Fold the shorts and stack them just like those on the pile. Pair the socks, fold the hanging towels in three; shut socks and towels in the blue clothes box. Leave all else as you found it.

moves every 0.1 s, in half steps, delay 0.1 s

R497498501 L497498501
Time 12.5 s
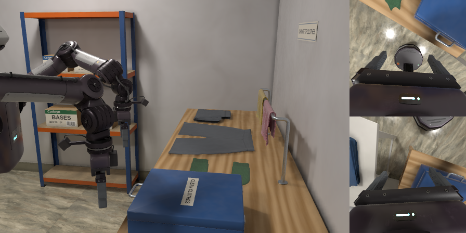C515 R451611446500600500476500597110e392527402 L450609549500600500523500403110e389527593

R498482513502500492500e490490502 L485484513501500498500e486486506
R501458530504500478500e467476499 L466464533500500496500e457466524
R500440540506500470500e453470500 L450448547501500494500
R500434542508500470500e458482495 L447442550502500492500
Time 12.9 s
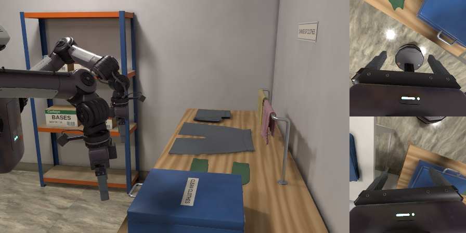C515 R452606450510599502477500597110e389525401 L446604554502600501523500403110e384523595

R502436541508500470500e467496491 L452444548501500494500e434466530
R508440539508500470500 L456448545501500494500e432466525
R508438539508500470500 L456448545503500495500e435478528
R505436540508500470500 L452448548503500495500
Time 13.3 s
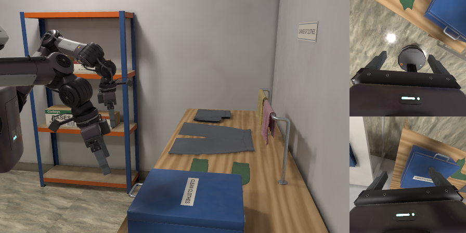C515 R453592459533594508477500597110e380523399 L435592564508600501523500403110e369515604

R502436541507500468500 L451446550503500495500
R501436543507500468500 L450446547501500494500e436490522
R502436541508500470500e495500497 L451446545500500496500e428482512
R503436539508498470500 L453446546503500495500e429486508
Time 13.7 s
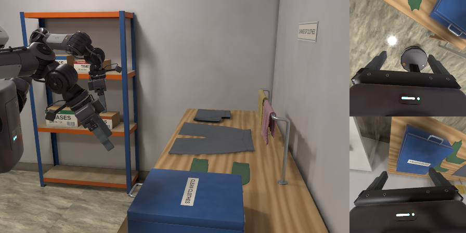C515 R454578468554583512477500597110e375522397 L425580574512599502523499403110e354513611

R503436539508498470500 L455446547503500495500e436494509
R503434539508500470500 L457452543502500496500e439494502
R501452530504500478500 L471468528502498496500e460492496
R498478513501500489500 L488488510e487496496
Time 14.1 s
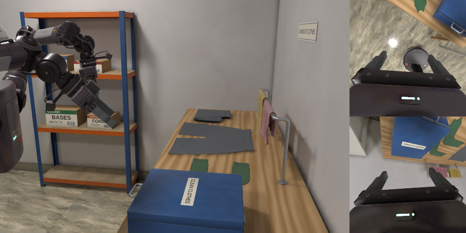C515 R455564476570569517476500597110e372521398 L416569584516599503523499403110e338511613

hold
hold
hold
L496498500
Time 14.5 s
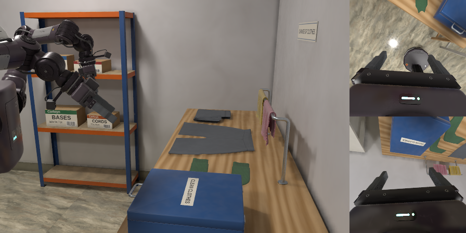C515 R456563477572567517477501597110e372520399 L416569584516599504524500403110e336511612

hold
R493498501
R494498499
hold
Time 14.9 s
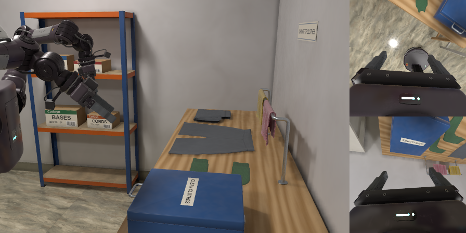C515 R455563477572567517476501597110e372520399 L415569585517599504524500403110e336511612

hold
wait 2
B501502500
B502505499
B503509498
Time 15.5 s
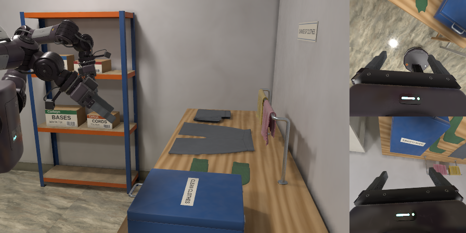C515 R455563477572567517476501597110e372520399 L416569585516599504524500403110e336511612

B504514497
B506518496
B508522495
B509526494
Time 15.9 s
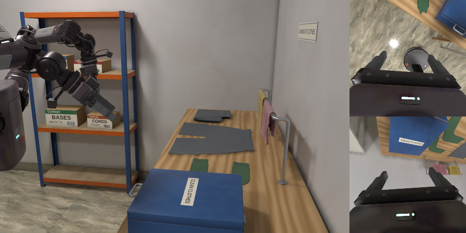C515 R455563481572567516477500597110e371520405 L417569589516599504523500403110e338511618

B510530493
R496498503 B511534493
B513538492
B514541491
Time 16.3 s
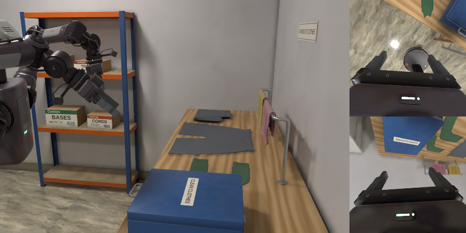C515 R456563492573567515479500598110e370520417 L420569601517599504521500402110e341511632

B515544490
B516547490
B517550489
B518553488
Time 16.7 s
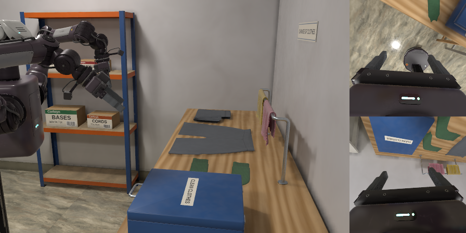C515 R458563509573567513482501598110e370520437 L425569619517599503518500402110e347511652

B519556487
B520559487
B521561487
B521563487
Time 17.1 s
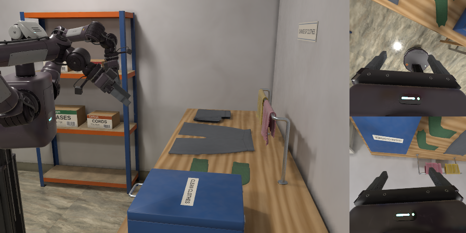C515 R460563530573567510486501599110e370520461 L431569641517599502514500401110e355511677

B522564486
B523566485
B523567485
B523568485
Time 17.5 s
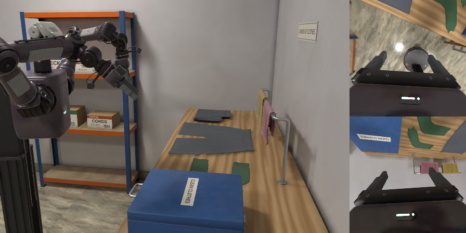C515 R464563555574567507490501600110e371520489 L440569667517599502510500401110e366511705

B524568485
B524569485
B524570485
B524570484
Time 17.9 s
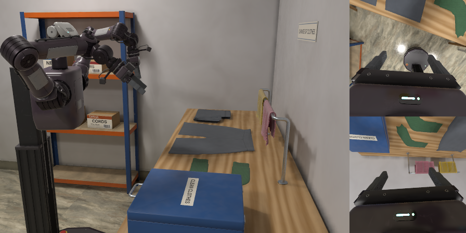C515 R470563580574567503495501600110e373520519 L451569694517599501505500400110e378511735

B524569484
B524569485
B524568485
B523567485
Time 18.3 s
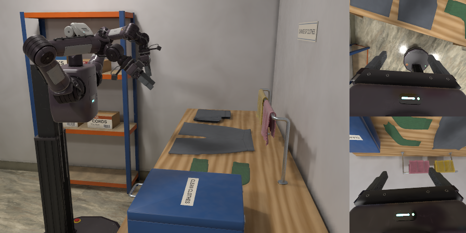C515 R477563606574567500500501600110e377520550 L463569720517599500501500400110e393511765

B522566485
B522565486
B522563486
B521560487
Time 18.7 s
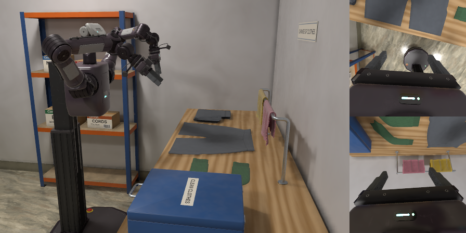C515 R484563630574567496504501600110e382520578 L476569745517599499496500400110e408511793

B520558487
B519556488
B518554488
B517551489
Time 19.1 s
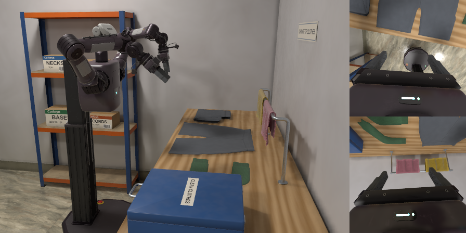C515 R492563652574567493508501600110e388520604 L489569766517599498492500400110e422511817

B516547489
B515544490
B514541491
B513538492
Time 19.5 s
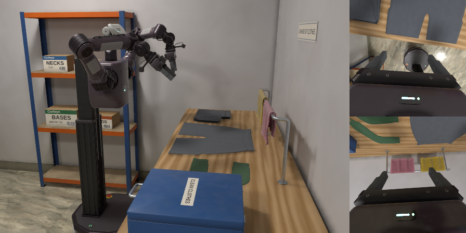C515 R499563669574567491512501599110e393520624 L499569783517599498489500401110e434511836

B511534493
B510530494
B509526494
B508522495
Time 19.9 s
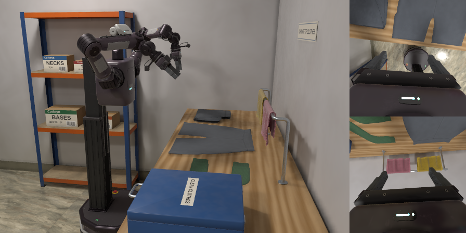C515 R504563681573567489514501599110e398520639 L507569796517599497486500401110e443511850

B506518496
B504514497
B503509498
R495498497501500498500 B502505499
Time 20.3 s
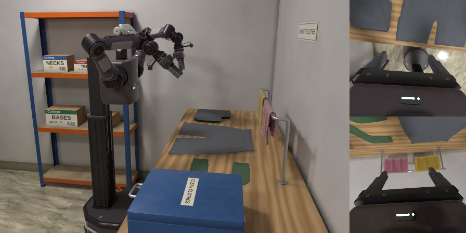C515 R507563687573567488515501599110e400520646 L512569802517599497485500401110e449511857

hold
hold
hold
hold
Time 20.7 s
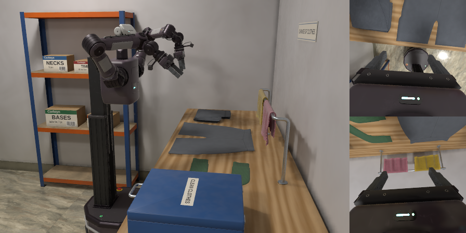C515 R507563688574567488515500599110e400521647 L512569803517599497485500401110e449511858

hold
hold
R498498499
R498496495
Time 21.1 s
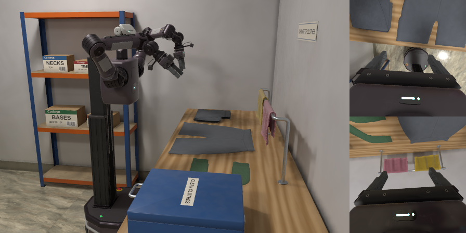C515 R508563688574567488515500599110e400521647 L512569803517599497485500401110e449511858

R499494488503500499500
R501494480
R502492472503502499500e492514489
R502490463505502498500e486520487
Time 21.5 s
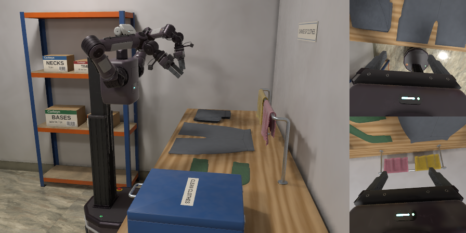C515 R508562685574567489515499599110e400523646 L512569803517599497485500401110e449511858

R502492459505500498500e486528482
R503494453505500498500e488534479
R506498447507500499500e487540476
R506502443508500497500e491544478
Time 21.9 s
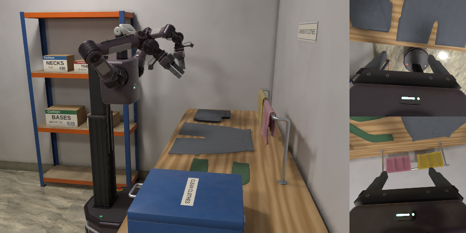C515 R509560676574566492516495599110e397529642 L512569803517599497485500401110e449511858

R506510443510498498500e492550476
R507518444509494500500e497556474
R511526445509492500500e503560475
R513536451509490500500e511566477
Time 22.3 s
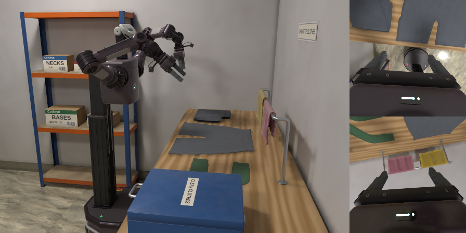C515 R511563663575566499513488598110e395541636 L512569802517599497485500401110e449511858

R517548460508486502500e515566478
R524558469508482502500e523568480
R528566483508480502500e531570482
R533574501505476503500e540570486
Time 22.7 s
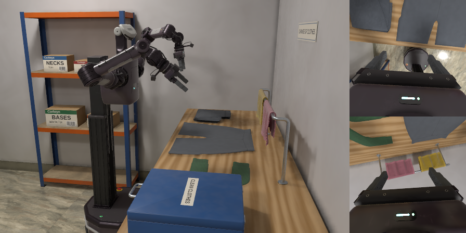C515 R516573654574566511502481598110e398556631 L512569802517599497485500401110e449511858

R538582518502470501500e549572490
R541588535501466503500e561574494
R545586553497462501500e569560500
R549582573494458499500e581552506
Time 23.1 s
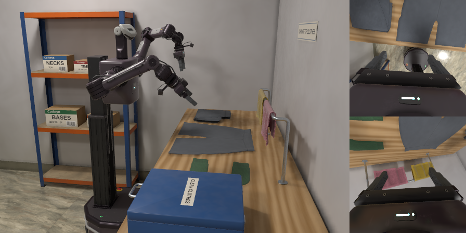C515 R525592656568567530481477595110e409571629 L512569802517599497485500401110e449511858

R547586587491454500500e587548513
R543584599487450498500e593534519
R539578608482448496500e592524525
R533572611478446494500e596514531
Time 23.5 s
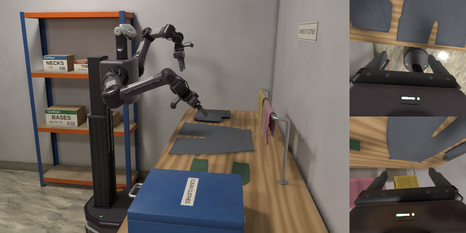C515 R536611675554569547448483584110e427581631 L512569802517599498485500401110e449511858

R526570611476444495500e597504538
R519564603472444493500e594494544
R515560594469442491500e590480548
R510556580465442490500e584474552
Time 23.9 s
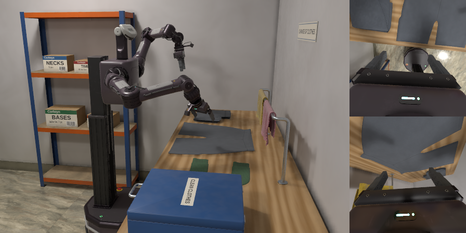C515 R542626698536577553417499556110e447582639 L512569802517599498485500401110e449511858

R508550566463444489500e578470555
R508544548461446490500e571462559
R512536530459448489500e568454562
R514528513459450489500e558448559
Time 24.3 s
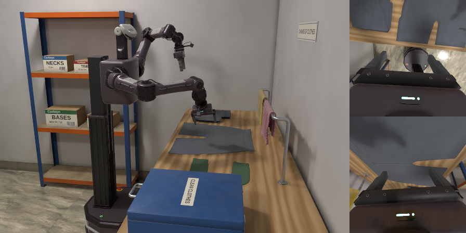C515 R545638713520588542402516513110e464575651 L512569803517599497485500401110e449511859

R517520497457454488500e546450560
R522510482457458488500e540456559
R525500472458462491500e534456559
R527492462460466492500e527454555
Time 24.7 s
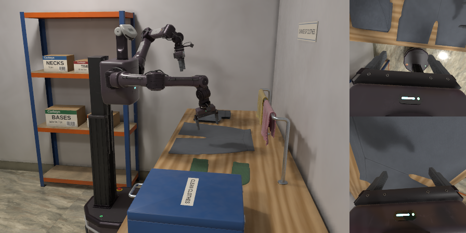C515 R550643713517597519407522472110e475564663 L512569803517599497485500401110e449511859

R530486457460470492500e518460549
R532478453462474491500e516464545
R530472452466478492500e511468541
R526468455470480494500e508472537
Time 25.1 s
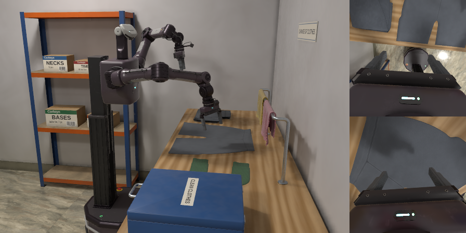C515 R557640704522597494418515445110e479555673 L512569803517599497485500401110e449511859

R524468460473484496500e506476534
R522470464476488495500e504480529
R517474470480490495500e504484524
R511478477486492497500
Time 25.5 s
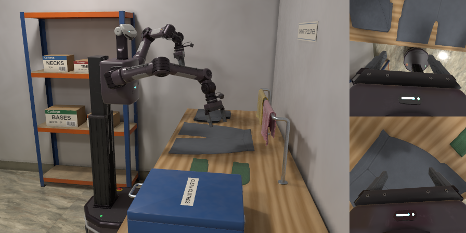C515 R563634695527593477426505433110e480549680 L512569803517599497485500401110e449511859

R506484483490494497500
R503490490
R498496495498500499500
hold
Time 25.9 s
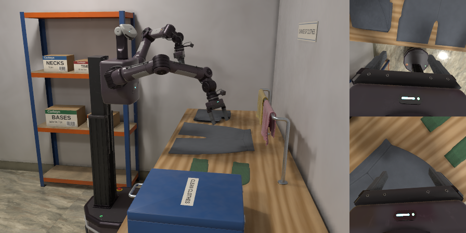C515 R565630692530591471430500429110e480546681 L512569803517599497485500401110e449511859

hold
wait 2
R498500499
R499500497
hold
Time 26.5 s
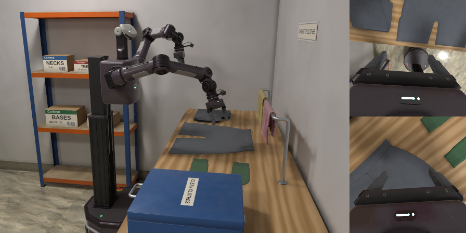C515 R565630691530591470429500429110e480546682 L512569803517599497485500401110e449511859

hold
R496498498500500500490 L497504496500502500490
L503532488501510503500
R498498499500500500480 L509564478503518504480
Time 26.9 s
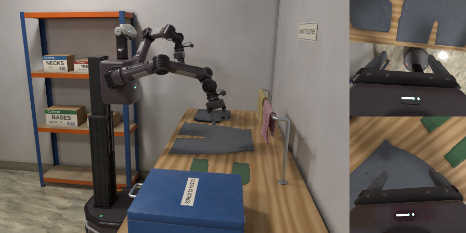C515 R565630691530591470429500429110e480547682 L513570802517599497483500401110e449511859

L513578473504522506500
R498500499500500500472 L514578471504524506470
R496498498 L512578470502524505500
R496496498500500500490 L510576471503524504482e556524485
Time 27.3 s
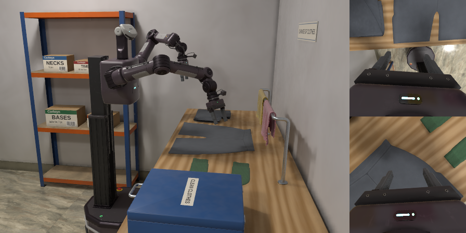C515 R566631691530591470430500429080e480547682 L516587797511599498467501406081e459514857

L510576474503524504500e556522481
R496498500500500500490 L513578473502524505490e552518472
L513578473502524505500e556526472
R496498498500500500490 L511576472502524505490e560536472
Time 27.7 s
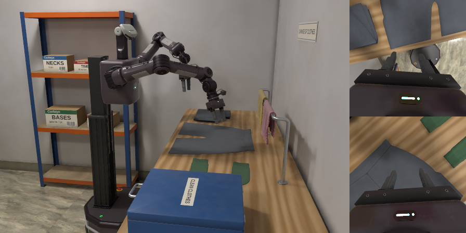C515 R565630691530591470430500429060e480546682 L519605791506600498450501413059e470519853

R498498499 L511576472502522505500
R498498499500500500490 L512578475503522504490
L512576475503524504500e558546464
L510570476503522504500e555554469
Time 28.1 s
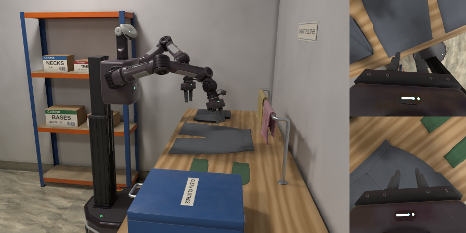C515 R566630691530591470430500429040e480546682 L522623785502600499435501424039e482525846

L505544485501512503500
hold
hold
hold
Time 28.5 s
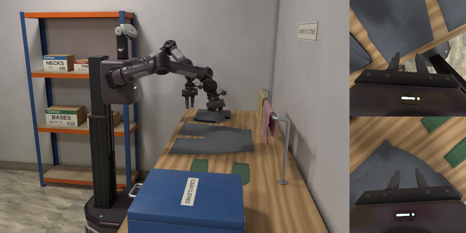C515 R566630691530591470430500429040e480546682 L524630782500600500430500429039e489533843

hold
L500500500
hold
R498500499
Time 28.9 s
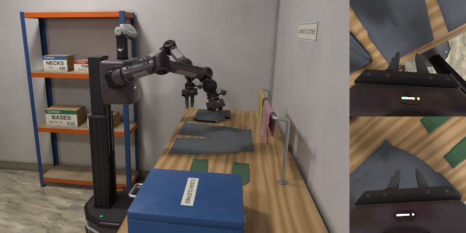C515 R566630691530591470429500429040e480546682 L524630782500600500430500429039e489533843

hold
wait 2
B501499503
B504495512
B507489525
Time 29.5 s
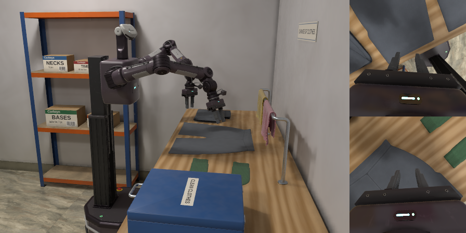C515 R566630691530591470430500429040e480546682 L524630782500600500430500429039e488533843

B511483539
B515478550
B519474559
B521471566
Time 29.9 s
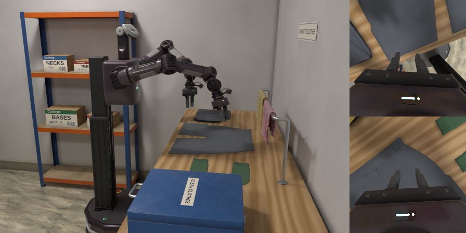C515 R576630703533591474438500422040e492547684 L524630788500600500438500421039e483533844

B523470571
B524469573
B523470573
B522471571
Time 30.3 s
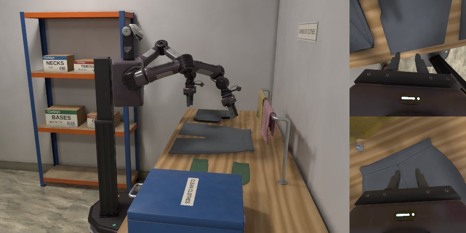C515 R594630726538591481456500410040e515547691 L525630799500600500456500410039e472533845

B521473566
B518475559
B515479549
L496498498 B511484537
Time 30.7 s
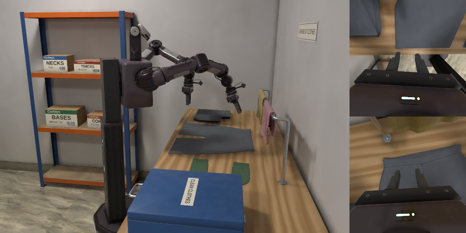C515 R605630753541591489475500403040e535546702 L522630810500600500476500403039e461533844

B508489525
B503495512
hold
hold
